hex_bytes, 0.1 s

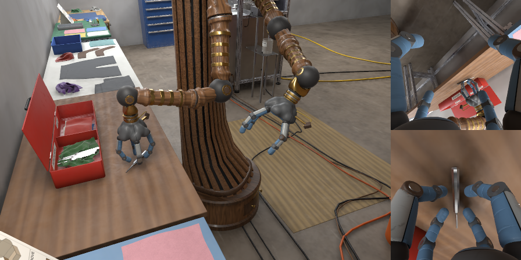R -274 722 1016, 0 100 0, 36 0 -93, 52, tips 0 -36 179, 36 0 179, 0 35 179, -35 0 179. L 233 608 959, -57 81 -15, 29 2 -96, 160, tips 0 89 179, 90 0 179, 0 -90 179, -90 0 179. Base. Camera 1599, -2 51 86, 100 3 0

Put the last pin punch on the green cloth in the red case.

7FF80481B800800800BC08008008008008008008008008008008008008008008008008008002F1800800800800800800800800800800800800800800800
